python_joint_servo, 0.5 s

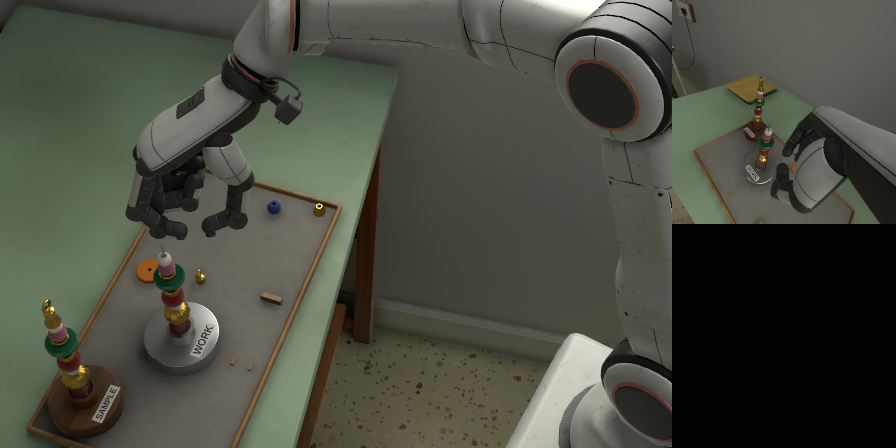R joints 11 17 104 30 66 -86, 602 67 164, -22 26 -94, 80 60 -2, 4, tips 25 48 154, 25 86 156, 9 61 103, -14 57 92, -30 56 83. Torso joints 464. Base. Camera 102 588 1144, 30 -51 -80, -86 -52 0
arm.servo_j([0.189, 0.289, 1.819, 0.523, 1.147, -1.497])
arm.gripper.move(0.004)
arm.move_thumb(0.025, 0.048, 0.154)
arm.move_index(0.025, 0.086, 0.156)
arm.move_middle(0.009, 0.061, 0.103)
arm.move_ring(-0.014, 0.057, 0.092)
arm.move_little(-0.030, 0.056, 0.083)
torso.move(0.464)
base.move(0.000, 0.000, 0.000)

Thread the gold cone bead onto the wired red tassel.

arm.servo_j([0.434, 0.463, 1.797, 0.525, 1.333, -1.596])
arm.gripper.move(0.007)
arm.move_thumb(0.024, 0.046, 0.154)
arm.move_index(0.025, 0.087, 0.156)
arm.move_middle(0.009, 0.062, 0.106)
arm.move_ring(-0.014, 0.057, 0.094)
arm.move_little(-0.030, 0.056, 0.085)
